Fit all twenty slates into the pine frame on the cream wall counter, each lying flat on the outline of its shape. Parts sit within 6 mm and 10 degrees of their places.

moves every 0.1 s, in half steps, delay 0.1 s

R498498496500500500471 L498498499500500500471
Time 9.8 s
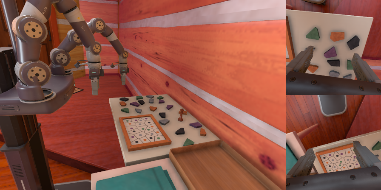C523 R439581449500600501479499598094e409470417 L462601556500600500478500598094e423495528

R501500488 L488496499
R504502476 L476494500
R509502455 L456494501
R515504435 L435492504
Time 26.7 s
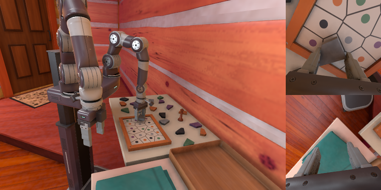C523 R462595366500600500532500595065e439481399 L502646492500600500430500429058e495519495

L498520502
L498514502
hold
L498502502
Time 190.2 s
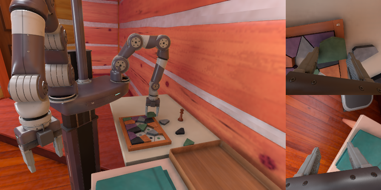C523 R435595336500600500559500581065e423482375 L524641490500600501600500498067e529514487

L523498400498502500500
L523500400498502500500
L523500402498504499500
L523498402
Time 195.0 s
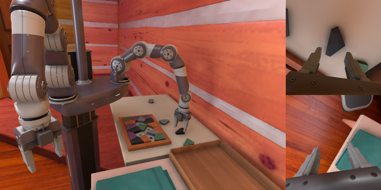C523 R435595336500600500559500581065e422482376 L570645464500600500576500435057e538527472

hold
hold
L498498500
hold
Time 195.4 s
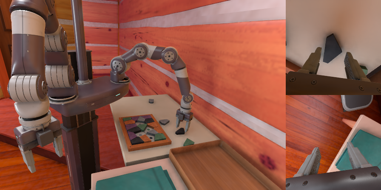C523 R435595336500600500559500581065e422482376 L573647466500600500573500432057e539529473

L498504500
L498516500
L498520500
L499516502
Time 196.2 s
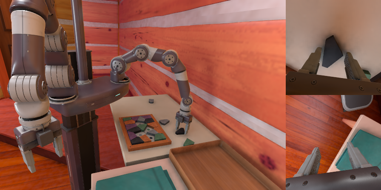C523 R435595336500600500559500581065e422482376 L573651466500600500573500432057e540533473

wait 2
L499498502500500500481
hold
L498498500
hold
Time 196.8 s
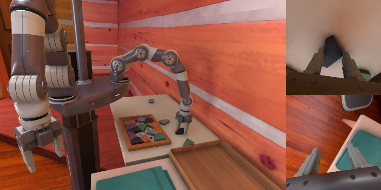C523 R435595336500600500559500581065e422482376 L573651466500600500573500432046e540533473

L498494500
L498476500500500500492
L498458500
L491454498500496500500
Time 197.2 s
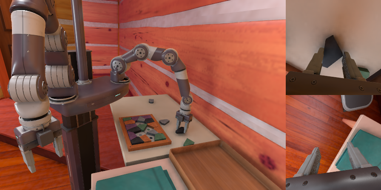C523 R435595336500600500559500581065e422482376 L573648466500600500573499432046e539532473

L482460494500488500500
L466470486500476500500
L447480478500462502500
L431488470500450502500
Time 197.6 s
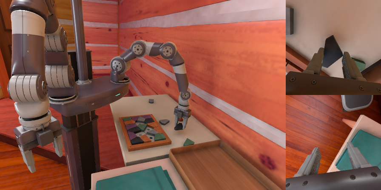C523 R435595336500600500559500581065e422482376 L567641463501600500582499443046e536523472

L418494467500440500500
L411498464500436500500
L411498464499436502500
L411498464499436502500
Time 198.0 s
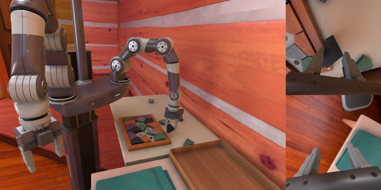C523 R435595336500600500559500581065e422482376 L549640455501600501599499486046e529517464

L413500464498436500500
L418500467498440500500
L424500469499446502500
L439504476500456502500
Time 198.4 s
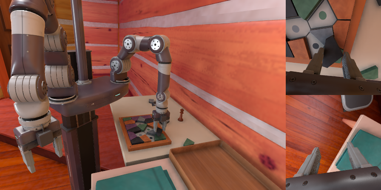C523 R435595336500600500559500581065e422482376 L529640447500600500593500537046e520514453

L457508484500468500500
L475510490500480500500
L486508495500490500500
hold
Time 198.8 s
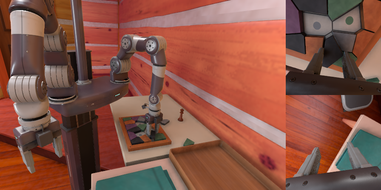C523 R434595336500600500559500581065e422482376 L522642444501600500585499552046e516516449

L498500500
hold
hold
L499500502
L498504500
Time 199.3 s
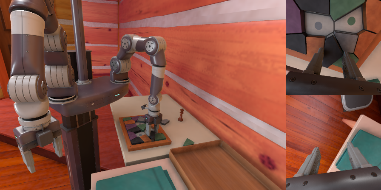C523 R435595336500600500559500581065e422482376 L522642444500600500585499553046e516516448

L498512500
L499516502
L500514502
L499510502
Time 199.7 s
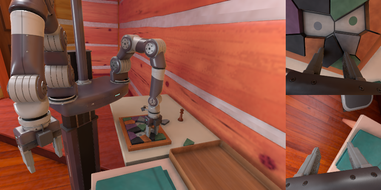C523 R435595336500600500559500581065e422482376 L522646443500600500585499553046e516520448

L499504502
hold
hold
L500498502500498500510
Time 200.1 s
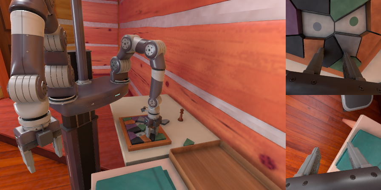C523 R434595336500600500559500581065e422482376 L522647444500600500585499553046e516521448

L500498502500498500504
L499498502
L499490502
L500480502498502500500
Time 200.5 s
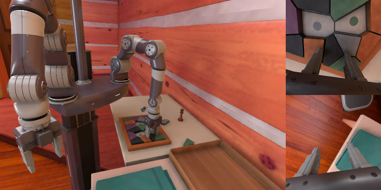C523 R435595336500600500559500581065e422482376 L522646443500600500584499554050e516520448

L508482500498506500500
Re500502500 L518488500500512500511e518490498
L541494498500524500500e531496499
L563498495500536500500
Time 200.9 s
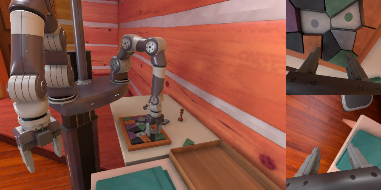C523 R434595336500600500559500581065e422482376 L525643443500600500588500547061e516517449

L585498494500546500500
L599498492502554500500
L605498491502560500500
L605500491500560498500
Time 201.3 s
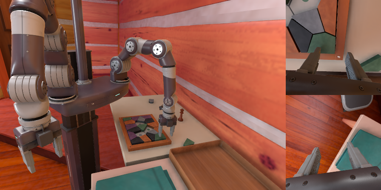C523 R435595336500600500559500581065e422482376 L545643441500600500599500511061e524520452

L605500491500560498500
L603500491500560498500
L592506490500552498500
L576512492500542498500
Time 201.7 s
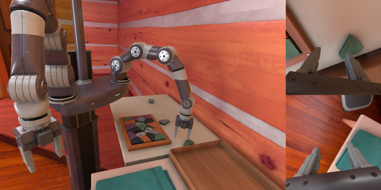C523 R435595336500600500559500581065e422482376 L570644438499600500592501462061e534530456

L552514495500530498500
L533514498500518498500
L514508499500510498500
hold
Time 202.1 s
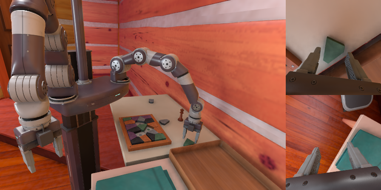C523 R435595336500600500559500581065e422482376 L579647437499600500585501447061e537538457

hold
hold
hold
L500508500
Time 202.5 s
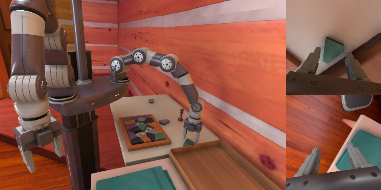C523 R435595336500600500559500581065e422482376 L579647437500600500585500447061e537538456

L500518500
L498520500
L498516500
hold
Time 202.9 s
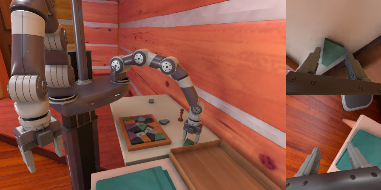C523 R435595336500600500559500581065e422482376 L579651437500600500585500447061e537542456

hold
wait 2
L499498502500500500481
hold
hold
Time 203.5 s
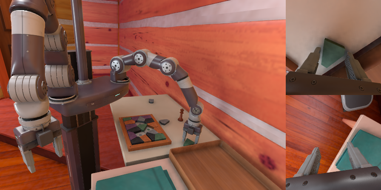C523 R435595336500600500559500581065e422482376 L579651437500600500585500447050e537542456

hold
L498488500
L498468500
L495454503
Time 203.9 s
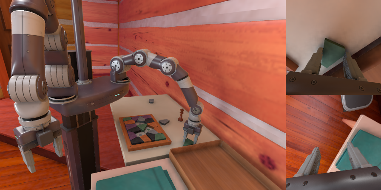C523 R435595336500600500559500581065e422482376 L579649437500600500585500447050e537539456

L487456507500498500500
L472464513500496500500
L455474519500496500500
L441484527500494502500
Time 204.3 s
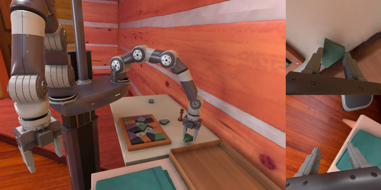C523 R435595336500600500559500581065e422482376 L576642438501600500586499448050e535531457

L426492535500492502500
L417496539500490502500
L413498540500490502500
L413498538500490500500
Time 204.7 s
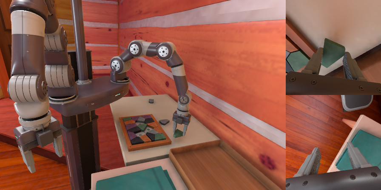C523 R435595336500600500559500581065e422482376 L560640445501600500589499454050e530521459

L413498538500490500500
L413498540500490502500
L415500539500490502500
L416500537500492502500
